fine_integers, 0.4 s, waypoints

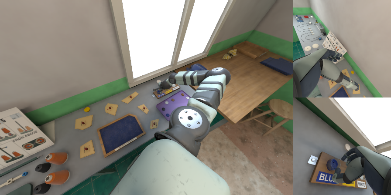R 367 -560 49, -1 1 -100, 71 -70 -1, 17, tips 14 18 91, 14 58 92, 5 37 58, -8 35 51. L 467 123 626, 48 -68 -56, -56 -73 40, 81, tips 13 10 103, 18 -89 104, 3 -89 105, -11 -90 102. Base. Head -50 54. Camera 99 -58 707, 38 -45 -81, -77 -64 0
36676,-56022,4852,-28901,-12139,53,1701,1402,1796,9078,1434,5833,9240,547,3683,5781,-823,3468,5148,46697,12303,62582,22716,-5194,9174,8060,1260,1028,10332,1775,-8900,10427,336,-8949,10526,-1057,-9013,10209,0,0,0,-8735,9420

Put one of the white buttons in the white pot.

30840,-53716,4729,-30928,-4867,-1,2600,1335,1295,9079,1360,6603,9140,547,3679,6156,-819,3393,5537,46726,12320,62568,22700,-5195,9183,8060,1260,1028,10332,1775,-8900,10427,336,-8949,10526,-1057,-9013,10209,-21,9,-2,-8731,9417
